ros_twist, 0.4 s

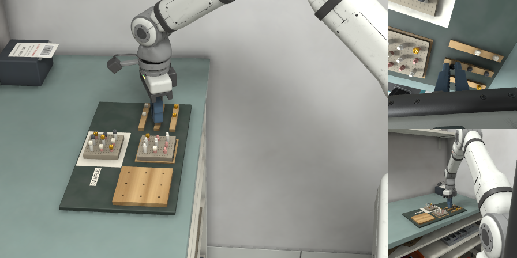R 667 -181 44, 1 0 -100, 55 -84 0, 8. Base. Camera 271 876 815, 23 -78 -58, -96 -27 -2

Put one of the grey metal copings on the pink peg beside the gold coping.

twist: {linear: {x: -0.028, y: 0.080, z: 0.051}, angular: {x: 0.00, y: 0.00, z: -0.02}}
gripper: {position: 0.005}
cmd_vel: {linear: {x: 0.000, y: 0.000}, angular: {z: 0.000}}
